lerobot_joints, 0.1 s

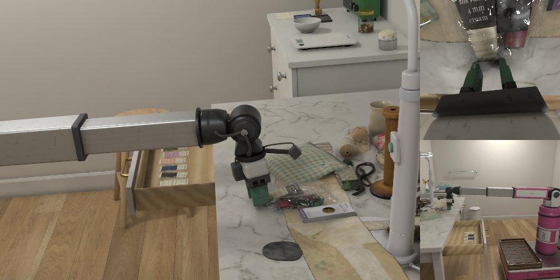R joints 5 92 241 245 2 -86 -15, 981 -90 120, 11 2 -99, 17 -98 0, 34. Camera 907 -1553 856, -2 93 -37, 100 -1 -8
{"j1.pos": 5.2, "j2.pos": 91.8, "j3.pos": 240.6, "j4.pos": 244.8, "j5.pos": 1.8, "j6.pos": -85.7, "j7.pos": -15.2, "grip.pos": 36}

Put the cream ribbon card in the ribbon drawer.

{"j1.pos": 5.3, "j2.pos": 91.9, "j3.pos": 238.1, "j4.pos": 242.2, "j5.pos": 1.8, "j6.pos": -85.7, "j7.pos": -15.3, "grip.pos": 30}
